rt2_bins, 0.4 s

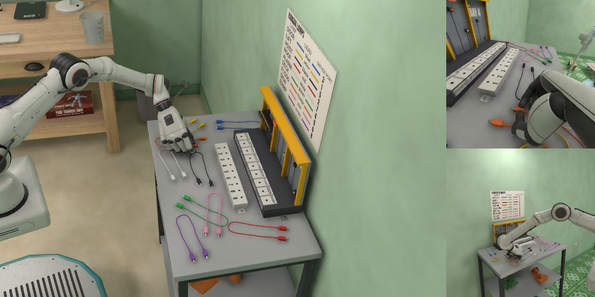R 773 103 798, 45 -16 -88, -34 -94 0, 0, tips 25 51 154, 26 79 156, 9 62 102, -14 57 91, -30 56 82. Base. Camera 182 -1205 2033, 37 66 -65, 89 -45 4

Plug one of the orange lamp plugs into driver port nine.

0 128 128 130 128 128 128 255 128 130 127 128 126 127 128 128 124 128 128 124 129 129 125 128 128 128
